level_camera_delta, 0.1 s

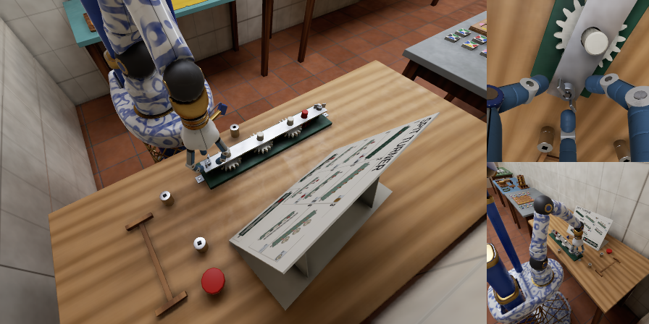R -122 510 364, 0 100 0, 43 0 -90, 43, tips 0 -31 146, 25 15 147, -25 15 147. Base. Camera 1423, -4 82 57, 100 5 0

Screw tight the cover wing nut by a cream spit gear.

R504497496500500500505t500498501i503501500m496502500 B500500500
